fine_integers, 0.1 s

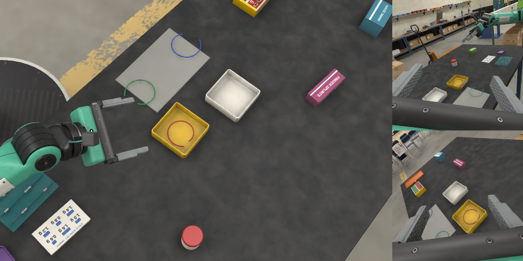R 540 -352 259, 82 43 -38, 32 -90 -31, 95. L 571 194 347, 2 -100 -7, -92 1 -39, 110. Camera 575 -796 1235, 9 41 -91, 100 1 10
54005,-35223,25876,-22864,-1592,-14186,9500,57134,19360,34746,10538,-15566,14733,11000

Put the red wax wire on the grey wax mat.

54989,-33761,25206,-23411,-1621,-13857,7900,57164,19390,34720,10530,-15558,14742,11000
